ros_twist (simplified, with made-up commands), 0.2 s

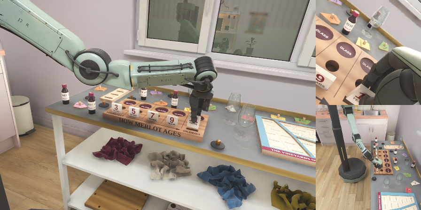R 246 -700 87, 3 -1 -100, 94 -35 3, 6, tips 19 42 148, 30 68 149, 8 68 150, -13 52 68. Base. Camera -503 -514 436, 92 -3 -38, 0 -100 8

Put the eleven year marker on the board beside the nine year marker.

twist: {linear: {x: -0.001, y: -0.001, z: -0.042}, angular: {x: 0.01, y: 0.01, z: 0.10}}
gripper: {position: 0.000}
thumb: {thumb_x: 0.000, thumb_y: 0.000, thumb_z: 0.000}
index: {index_x: 0.000, index_y: 0.000, index_z: 0.000}
middle: {middle_x: 0.000, middle_y: 0.000, middle_z: 0.000}
ring: {ring_x: 0.000, ring_y: 0.000, ring_z: 0.000}
cmd_vel: {linear: {x: 0.000, y: 0.000}, angular: {z: 0.00}}
